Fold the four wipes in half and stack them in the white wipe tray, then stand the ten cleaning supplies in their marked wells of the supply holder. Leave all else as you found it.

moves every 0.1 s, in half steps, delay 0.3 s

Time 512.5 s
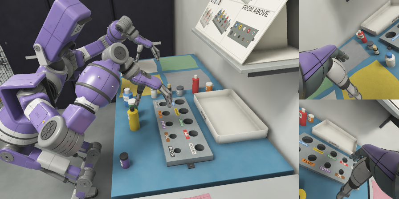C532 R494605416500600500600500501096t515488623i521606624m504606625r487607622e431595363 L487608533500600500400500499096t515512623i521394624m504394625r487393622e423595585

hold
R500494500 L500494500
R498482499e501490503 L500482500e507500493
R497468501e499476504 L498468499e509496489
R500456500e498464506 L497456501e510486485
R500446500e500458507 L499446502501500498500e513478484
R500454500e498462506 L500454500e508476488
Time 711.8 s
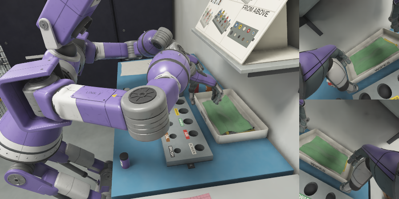C532 R541607419505600501599495511062t515508624i521585626m504586625r487586622e493564342 L536607465506600501401506489062t515492624i521415625m504415625r487414622e470589521

Rt499492500i500492500m500493500r500493500
Rt498496502i501494501m499495502r499493501
Rt499496501i502490499m499491498r498490499
Rt499495500i502490499m500491498r498490499
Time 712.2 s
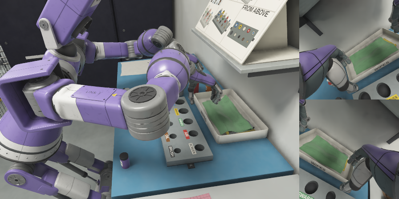C532 R541607419505600500599495511062t515508624i521585626m504586625r487586622e493564342 L536607465505600500401505490062t515492624i521415625m504415625r487414622e470588521

Rt498490498i502490499m501491498r499490498
Ri500490498m501491497r501491498
Rt499492499i500491498m501491497r501491498
Ri499491497m500491496r501491497
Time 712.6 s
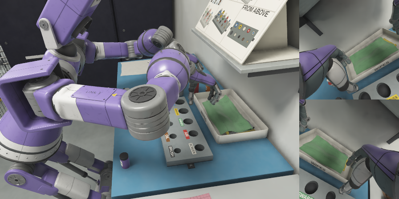C532 R541607419505600500599495511058t513501625i523573625m503575624r485574621e493564342 L536607465505600500401505490062t515492624i521415625m504415625r487414622e470588521

Ri499491497m500491496r501491497
Ri499491497m500492496r501492497
Ri499491497m500492496r502492496
Ri499492496m500492495r501492496
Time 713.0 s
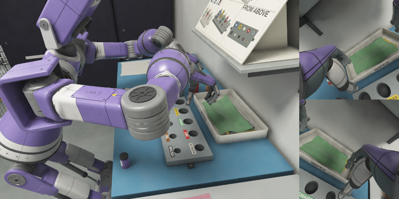C532 R541607419505600500599495511058t512491624i523563623m504565621r486564619e493564342 L536607465505600500401505490062t515492624i521415625m504415625r487414622e470588521

Ri499492496m501492495r501492496
R504502501i499492496m501493495r501492495
R509506501501500498500i499492495m500493495r501493495
R518512502502500497500i499492495m500493494r501493495
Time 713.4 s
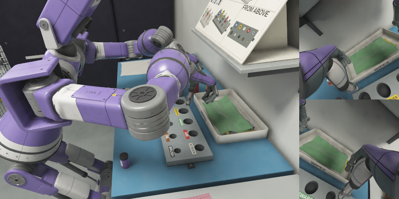C532 R541607419505600500599495511046t512491624i521551618m504553615r488552613e493564342 L536607465505600500401505490062t515492624i521415625m504415625r487414622e470589521

R527518503501500496500i499493495m500494494r501493495
R537524505500500493500i499493494m501494494r501494494
R545528508501500491500i499494495m500494494r501494494
R552530508501500491500i499495496m500494494r501494494
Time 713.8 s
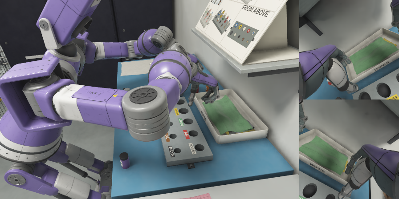C532 R544609419506600501599494511037t512491624i520541612m505545608r489543608e493565343 L536607465505600500401505490062t515492624i521415625m504415625r487414622e470589521

R552532508501500491500i500497496m500495493r501494494
R553532511501500491500m500495493r501495494
R553530511m500495493r501495493
R552528515501500496500i500499497m500496493r501495493
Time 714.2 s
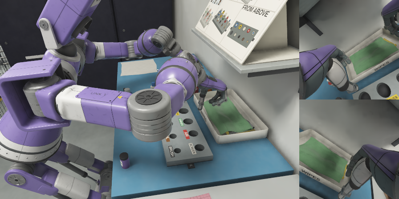C532 R554615421512599501599488511029t512491624i519533606m505537600r490536600e495568346 L536607465505600500401505489062t515492624i521415625m504415625r487414622e470588521

R554526519m500497494r500496493
R557526526i500499497m500499495r500497494
R554522531501500498500i500499497m500500496r500499496
R552524534m500500497r500500496
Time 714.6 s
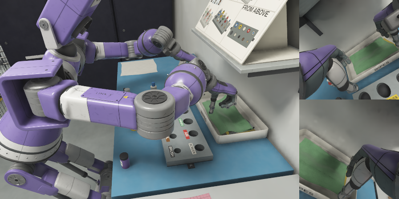C532 R564620423515599502598485511026t512491624i519532603m505532593r491530593e497572352 L536607465505600500401505490062t515492624i521415625m504415625r487414622e470588521

R550526533i500500497m500500497r500500497
R545530530499500497500i500500497m500500497r500500497
R535530523m500501497r500500497
R525532517i500499497m500501497
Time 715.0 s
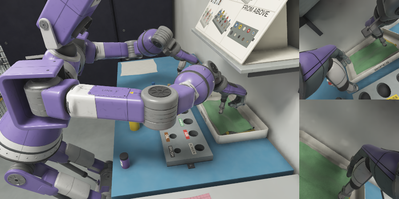C532 R577626430516599502598484511025t512491624i519531599m505531587r491528586e500575364 L536607465505600500401505489062t515492624i521415625m504415625r487414622e470588521

R518530512501500498500i500499497m500501497r500501497
R511522509m500501497
R507514504i500500497r500501497
R502506501m500501497r500501497
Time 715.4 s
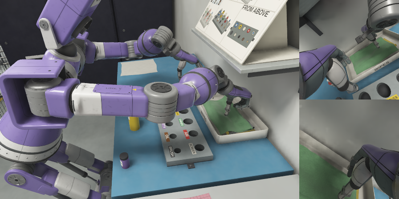C532 R584633435516599502598483511025t512491624i519531595m505532583r491528582e501579375 L536607465505600500401505490062t515492624i521415625m504415625r487414622e470588521

R500502500i500500498
Ri500500497r500501497
Rr500501497
Ri500500497
